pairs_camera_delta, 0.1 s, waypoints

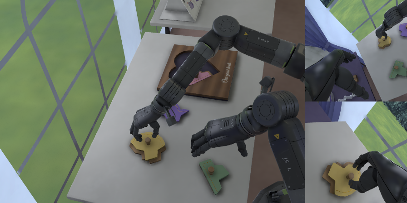R -21 126 1308, 9 67 73, -99 15 -1, 35, tips 15 22 124, 23 72 125, 6 72 125, -10 40 66, -21 40 59. L 172 119 909, 9 67 73, 96 14 -24, 96, tips 15 12 123, 21 -106 124, 4 -106 125, -13 -107 122, -28 -104 102. Base. Camera 1905, -9 -67 -73

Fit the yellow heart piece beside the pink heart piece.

R: position x=+1 y=+0 z=-1 grip=-1 thumb thumb_x=+0 thumb_y=+0 thumb_z=+0 index index_x=+0 index_y=+0 index_z=+0 middle middle_x=+0 middle_y=-1 middle_z=+0 ring ring_x=+0 ring_y=+0 ring_z=+0 little little_x=+0 little_y=+0 little_z=-1 | L: position x=-1 y=+0 z=+1 | base forward=+0 left=+1 turn_left=+0.0
